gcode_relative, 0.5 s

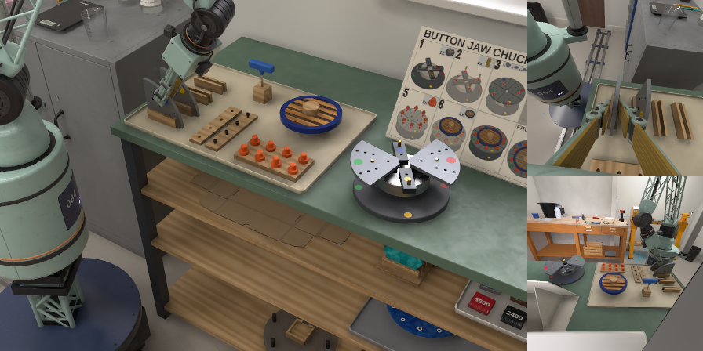R 383 208 100, -49 29 -82, 52 86 0, 24. Base. Camera 778 -1314 1025, -7 78 -62, 100 6 -4

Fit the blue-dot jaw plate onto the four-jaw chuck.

G91 G1 X0.0 Y0.0 Z0.0 A0.0 B0.0 C0.0 S0.0
